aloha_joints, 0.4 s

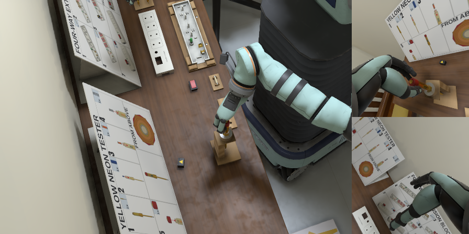R joints 122 74 -87 109 -119 89 -143, 519 -181 1167, 0 0 -100, 100 0 0, 81, tips 13 -10 103, 18 89 104, 3 90 105. L joints 77 56 -57 115 94 -124 134, 526 173 995, 0 -1 -100, -92 -40 0, 23, tips 13 -21 105, 20 -57 106, 6 -57 105. Torso joints 233. Base. Camera 922 689 2380, -19 -39 -90, -82 56 -7
[1.344, 0.984, -0.998, 2.001, 1.635, -2.160, 2.339, 0.28, 0.013, -0.021, 0.105, 0.020, -0.057, 0.106, 0.006, -0.057, 0.105, 2.135, 1.290, -1.522, 1.902, -2.072, 1.552, -2.488, 1.00, 0.013, -0.010, 0.103, 0.018, 0.089, 0.104, 0.003, 0.090, 0.105, 0.233, 0.000, 0.000, 0.000]

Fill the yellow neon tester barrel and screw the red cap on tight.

[1.355, 0.981, -1.008, 1.997, 1.654, -2.176, 2.353, 0.19, 0.013, -0.026, 0.105, 0.020, -0.052, 0.106, 0.006, -0.053, 0.105, 2.134, 1.291, -1.521, 1.902, -2.071, 1.551, -2.489, 1.00, 0.013, -0.010, 0.103, 0.018, 0.089, 0.104, 0.003, 0.090, 0.105, 0.233, 0.000, 0.000, 0.000]
